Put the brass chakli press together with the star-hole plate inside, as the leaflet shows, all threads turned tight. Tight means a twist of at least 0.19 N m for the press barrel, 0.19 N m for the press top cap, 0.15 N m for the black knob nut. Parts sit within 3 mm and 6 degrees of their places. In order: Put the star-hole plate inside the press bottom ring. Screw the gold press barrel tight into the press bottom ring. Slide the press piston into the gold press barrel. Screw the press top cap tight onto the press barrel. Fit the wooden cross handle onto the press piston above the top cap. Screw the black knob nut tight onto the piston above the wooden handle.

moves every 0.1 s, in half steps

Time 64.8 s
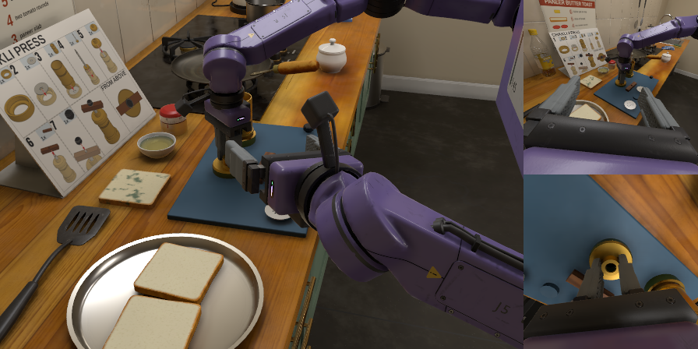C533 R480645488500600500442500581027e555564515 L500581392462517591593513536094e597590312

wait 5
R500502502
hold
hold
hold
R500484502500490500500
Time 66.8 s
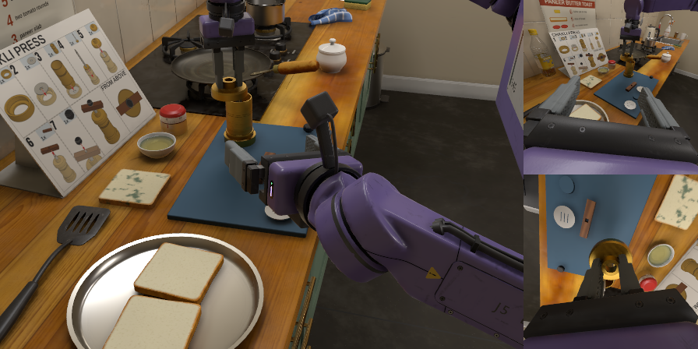C533 R481604499500600500405500468027e561545522 L500581392463517591593513536094e597590312

R513442591500400500500e526470541
R513470597500414500500
R512492593500432500500
R511510570500454498500
R507516544502474500500
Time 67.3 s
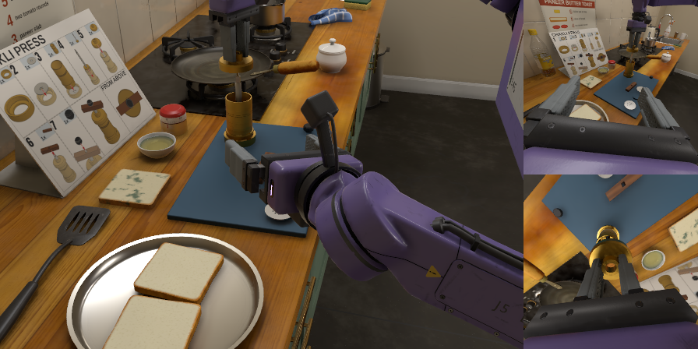C533 R484600518500600499437500422027e567542531 L500581393463517591593513536094e597590312

R504514517502488500500
R501506504
hold
hold
R502498500
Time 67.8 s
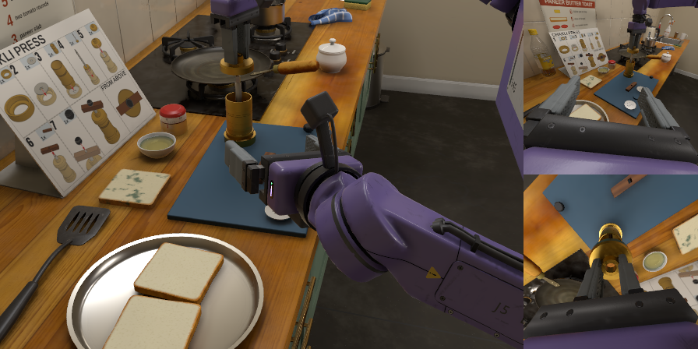C533 R484602519500600500440500420027e567542533 L500581392462517591593513536094e597590312

hold
hold
R502500498
R502502498
R502506498
R502510500
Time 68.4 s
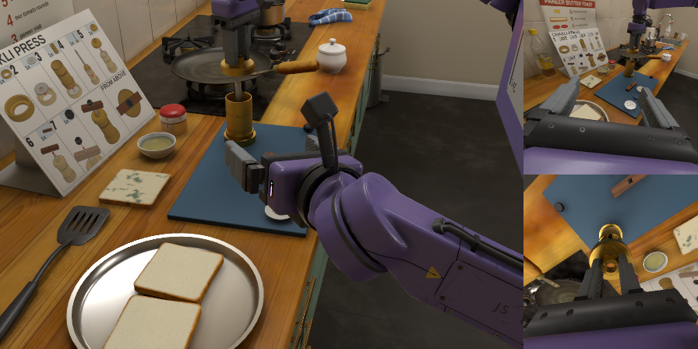C533 R484603519500600500439500420027e567542533 L500581392462517591593513536094e597590312

R502512500
R502512500498500500500
R502512500
R502512500
R502510500
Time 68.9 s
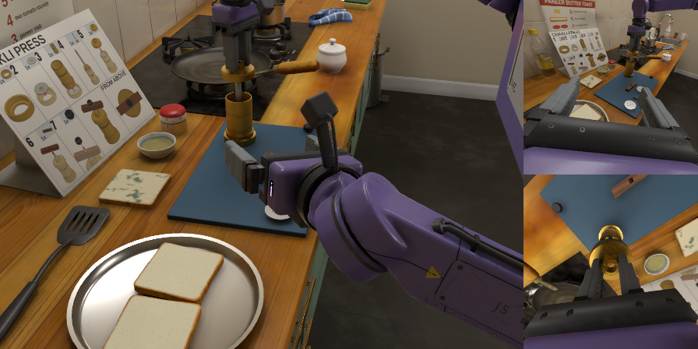C533 R485606519500600499439500420027e567544534 L500581392462517591593513536094e597590312

R500510498
R500510498
R500512498
R500512500
R502512500
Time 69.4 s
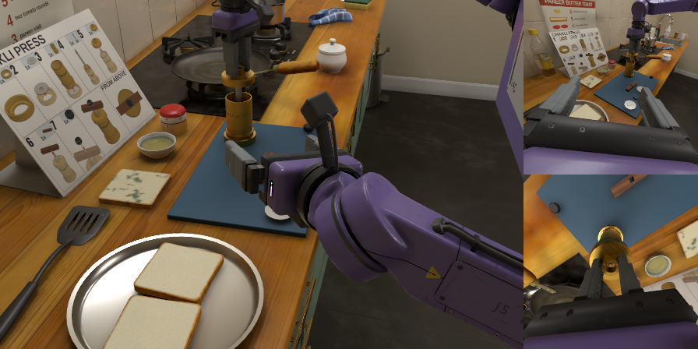C533 R484609519500600499439500420027e567545535 L500581392462517591593513536094e597590312

R502512500
R502510500
R500510500
R500510500
R500512500
